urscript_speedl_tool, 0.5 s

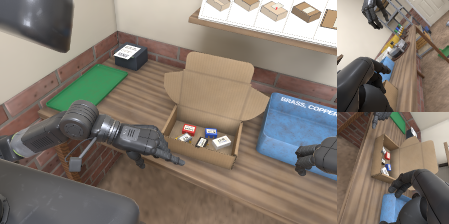R 303 375 236, 28 93 25, -68 0 73, 53, tips 15 13 124, 24 81 126, 6 80 125, -10 40 66, -21 39 60. L 2 501 351, 52 85 4, -83 50 23, 72, tips 15 13 123, 15 -105 124, 6 -44 74, -10 -40 67, -21 -39 61. Base. Camera 614, 3 68 74, 100 -4 0

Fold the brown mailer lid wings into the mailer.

speedl(in_tool([0.000, 0.000, 0.000, 0.00, 0.00, 0.00]), a=5) # right
rq_move(65) # right
set_thumb([0.000, -0.046, -0.003]) # right
set_index([-0.016, 0.044, -0.005]) # right
set_middle([0.000, -0.064, -0.095]) # right
set_ring([0.000, 0.000, 0.000]) # right
set_little([0.000, 0.000, 0.000]) # right
speedl(in_tool([0.000, 0.000, 0.000, 0.00, 0.00, 0.00]), a=5) # left
rq_move(65) # left
set_thumb([0.000, 0.000, 0.000]) # left
set_index([0.000, 0.000, 0.000]) # left
set_middle([0.000, 0.000, 0.000]) # left
set_ring([0.000, 0.000, 0.000]) # left
set_little([0.000, 0.000, 0.000]) # left
set_base([0.000, 0.000, 0.000])
